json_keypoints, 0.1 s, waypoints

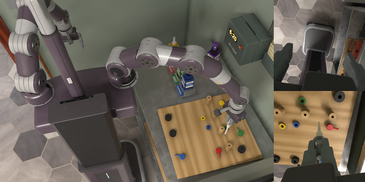R -166 -641 252, -1 -1 -100, -96 -29 1, 11. L 409 47 336, 0 0 -100, 0 -100 0, 94. Base. Camera -714 -186 1511, 54 -4 -84, -19 -98 -8
{"right": {"points": [-164.8, -640.2, 372.1, -150.7, -636.6, 252.0, -180.5, -645.5, 252.2]}, "left": {"points": [409.4, 46.5, 456.0, 409.4, -10.2, 335.9, 409.4, 103.8, 336.1]}, "base": [0.0, 0.0, 0.000]}

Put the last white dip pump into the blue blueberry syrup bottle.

{"right": {"points": [-87.8, -622.8, 386.9, -74.1, -618.8, 266.9, -102.1, -626.9, 266.9]}, "left": {"points": [409.6, 46.6, 456.0, 409.4, -10.3, 336.0, 409.4, 103.7, 336.1]}, "base": [0.5, 0.2, 0.000]}
